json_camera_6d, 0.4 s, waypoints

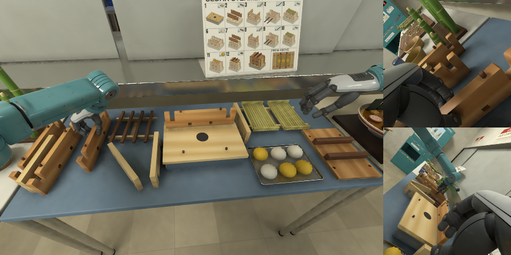R 338 -45 457, -40 62 67, -91 -35 -22, 23, tips 15 28 124, 24 66 125, 6 66 125. L -360 19 602, 0 72 70, 99 -7 7, 11, tips 15 -34 124, 24 -60 125, 6 -60 125. Base. Head -5 45. Camera 496, 0 -71 -70
{"right": {"position": [0.338, -0.045, 0.457], "rotation": [-0.101, 0.702, -0.705, -0.910, -0.352, -0.220], "gripper": 0.023, "thumb": [0.015, 0.028, 0.124], "index": [0.024, 0.066, 0.125], "middle": [0.006, 0.066, 0.125]}, "left": {"position": [-0.360, 0.019, 0.602], "rotation": [-0.100, -0.695, 0.712, 0.995, -0.067, 0.075], "gripper": 0.011, "thumb": [0.015, -0.034, 0.124], "index": [0.024, -0.060, 0.125], "middle": [0.006, -0.060, 0.125]}, "base": [0.000, 0.000, 0.000], "head": [-0.095, 0.778]}

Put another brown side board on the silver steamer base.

{"right": {"position": [0.338, -0.046, 0.457], "rotation": [-0.101, 0.702, -0.705, -0.910, -0.352, -0.220], "gripper": 0.023, "thumb": [0.015, 0.028, 0.124], "index": [0.024, 0.066, 0.125], "middle": [0.006, 0.066, 0.126]}, "left": {"position": [-0.360, -0.025, 0.560], "rotation": [-0.100, -0.696, 0.711, 0.995, -0.067, 0.075], "gripper": 0.000, "thumb": [0.016, -0.047, 0.120], "index": [0.022, -0.053, 0.123], "middle": [0.006, -0.054, 0.122]}, "base": [0.000, 0.001, 0.000], "head": [-0.112, 0.787]}
